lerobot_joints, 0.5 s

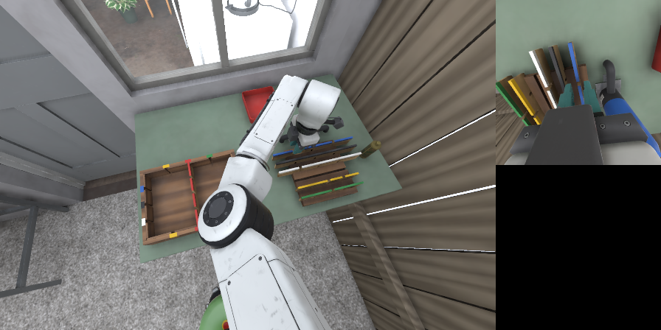R joints -61 54 74 67 -51 -88 -132, 839 207 82, 0 0 -100, 76 65 0, 22. Torso joints 568. Base. Head 27 67. Camera 494 221 644, 34 17 -92, 45 -89 0
{"j1.pos": -60.7, "j2.pos": 54.3, "j3.pos": 74.3, "j4.pos": 66.6, "j5.pos": -51.4, "j6.pos": -88.2, "j7.pos": -131.9, "grip.pos": 24, "t1.pos": 567.5, "forward.pos": 0.0, "left.pos": 0.0, "turn_left.pos": 0.0, "pan.pos": 26.6, "tilt.pos": 67.4}

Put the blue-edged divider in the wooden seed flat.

{"j1.pos": -59.2, "j2.pos": 52.0, "j3.pos": 74.2, "j4.pos": 61.5, "j5.pos": -49.8, "j6.pos": -83.9, "j7.pos": -129.9, "grip.pos": 0, "t1.pos": 567.6, "forward.pos": 0.1, "left.pos": 0.0, "turn_left.pos": 0.0, "pan.pos": 26.5, "tilt.pos": 67.4}
